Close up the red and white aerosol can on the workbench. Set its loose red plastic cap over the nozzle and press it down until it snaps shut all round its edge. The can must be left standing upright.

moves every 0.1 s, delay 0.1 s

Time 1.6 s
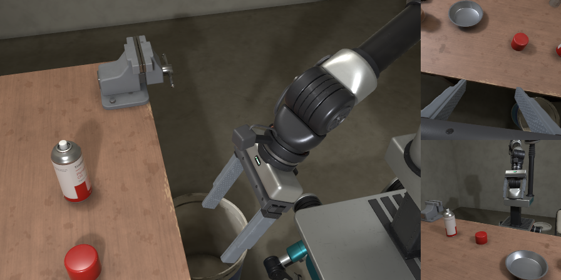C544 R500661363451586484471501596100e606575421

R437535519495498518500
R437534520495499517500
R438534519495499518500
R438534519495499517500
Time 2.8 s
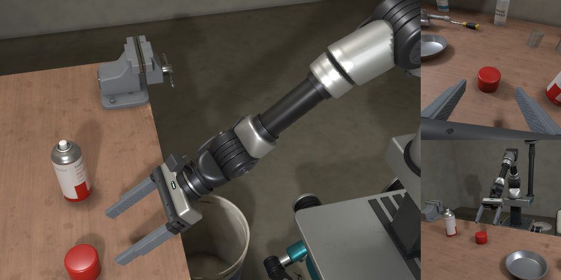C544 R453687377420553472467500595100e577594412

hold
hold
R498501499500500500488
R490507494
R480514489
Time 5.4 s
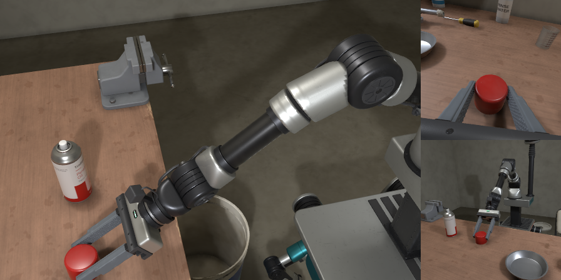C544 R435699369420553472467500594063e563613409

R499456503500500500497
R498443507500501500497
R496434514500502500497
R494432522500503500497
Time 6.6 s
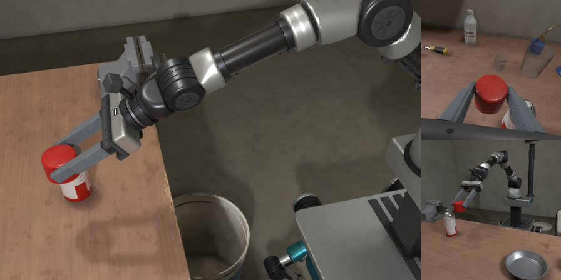C544 R427657400417553484481500598062e569597431

R484495558500508500500
R488498546500506500500
R493500529500504500500
R496500515
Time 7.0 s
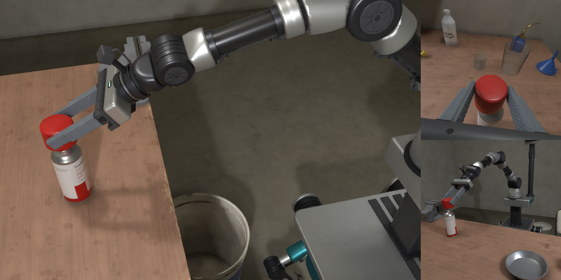C544 R422655417416553491489500599062e567599438

hold
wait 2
R500500500
R500501500
R500507499
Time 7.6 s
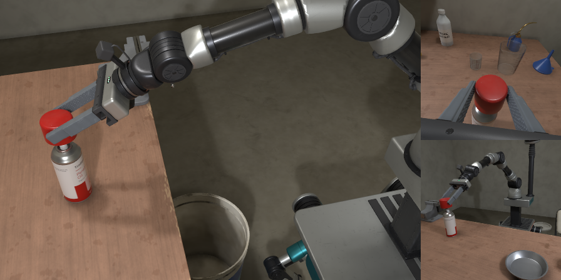C544 R421655420416553492491500600062e566599439

R500515497
R500523496
R500527497
R500525499
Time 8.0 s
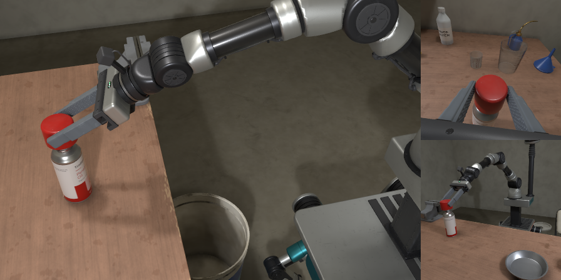C544 R421658419416553492491500600062e566600438

R501521500
R501515499
R501510500500500500506
R500506500
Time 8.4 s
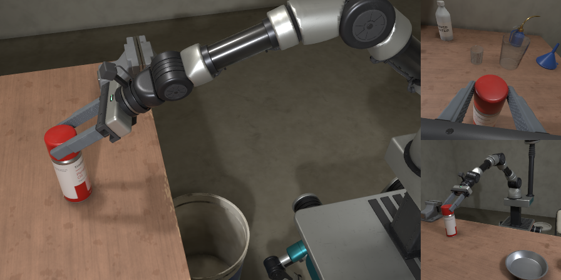C544 R421665419416553492491500600064e564601436

R500503500500500500516
R500502500
R500499500
R501489500
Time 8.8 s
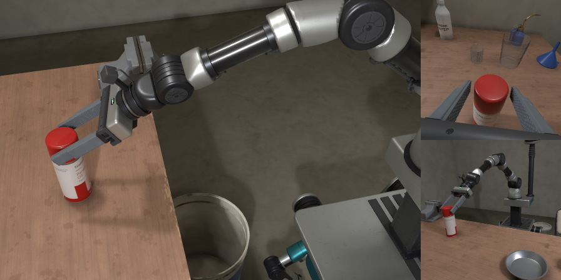C544 R421667419416553492491500600080e564602436

R503478501
R504471501
R505471501
R503479501
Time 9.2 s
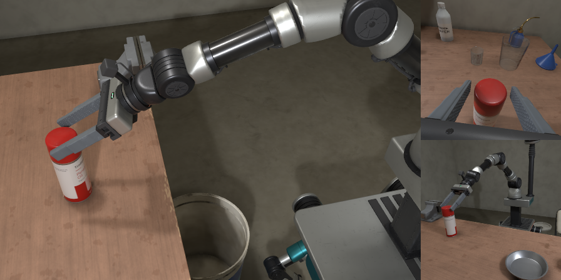C544 R422662419415553492491500600080e566600437

R502487500
hold
hold
hold
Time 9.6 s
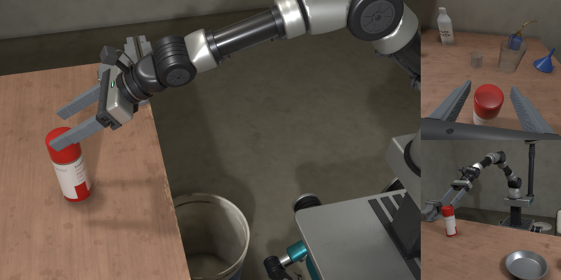C544 R423657419416553492491500600080e567598438

hold
R500501500500500500460
R500502500500500500460
R501505500500500500460
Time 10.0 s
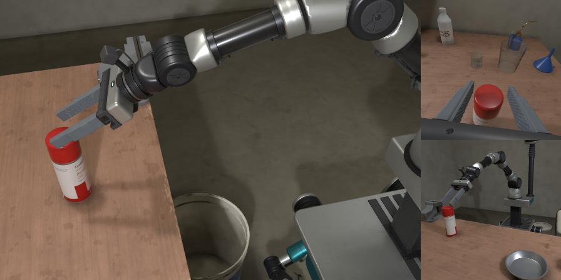C544 R423657419416553492491500600058e567598438

R501509500500500500477
R500515500
R500520500
R500524500
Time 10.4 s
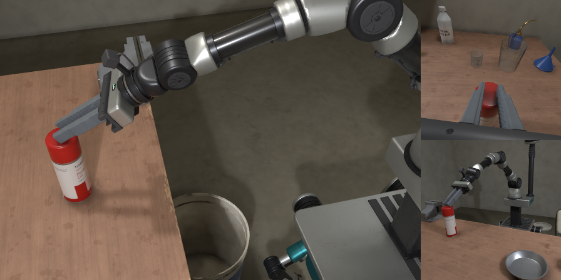C544 R423658419415552492491500600024e567598437

R501531500
R501534500
R501535500
R501536501
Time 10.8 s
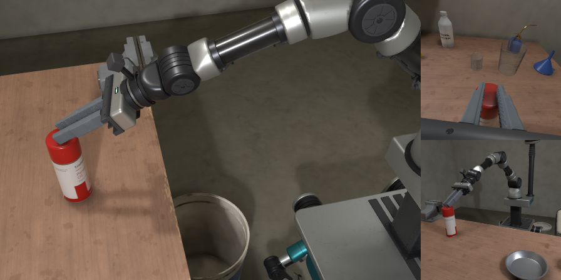C544 R423659419413548491490500600024e567598436

hold
hold
hold
R502525500
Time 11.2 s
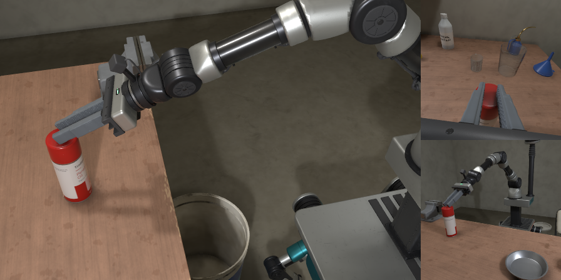C544 R422659419412546491490500600024e567598435

R502515501
R501504501
R502492501
R508480501
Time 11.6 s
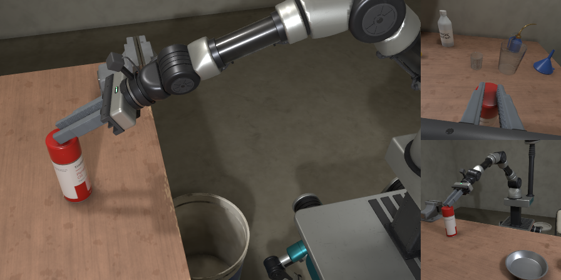C544 R423659419414550492490500600024e567598436

R518468501500500497540e519480510
R532457502500500499540e533468509
R544457503500500499540e544461508
R551459504500500500540e550460506
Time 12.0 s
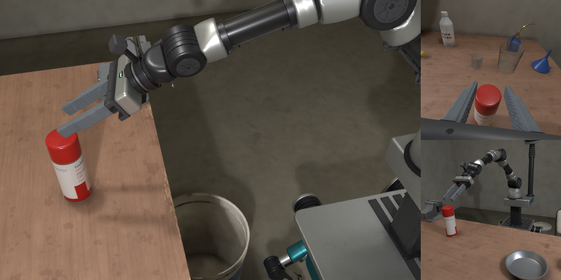C544 R429650420415553492491500600066e572594439

R552463504500500500540
R542473504500500500534
R530482502
R517490501
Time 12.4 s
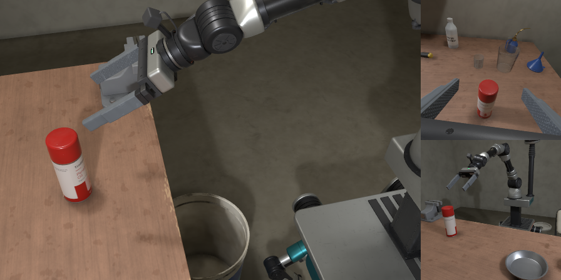C544 R443639421415552492491500600128e587582440

hold
hold
R501500500
hold
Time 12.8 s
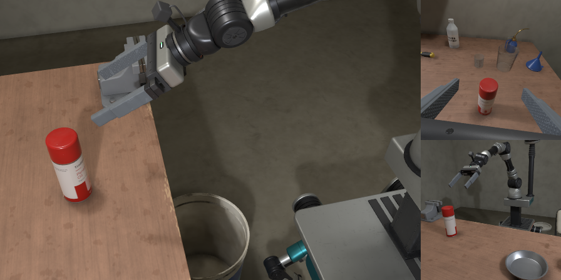C544 R446637421415553492491500600128e591580441

hold
hold
hold
hold
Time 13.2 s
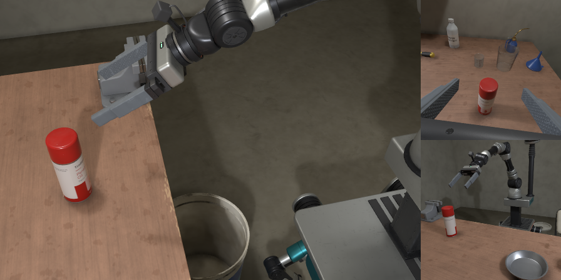C544 R447637421415553492491500600128e591579441

hold
hold
hold
hold
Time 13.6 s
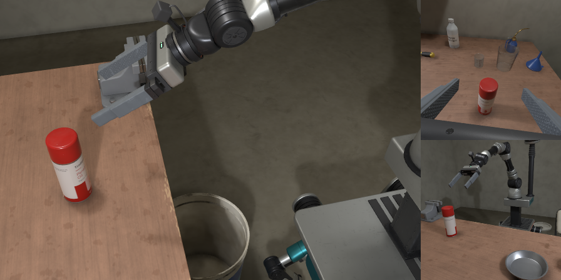C544 R447637421415553492491500600128e591579441

done
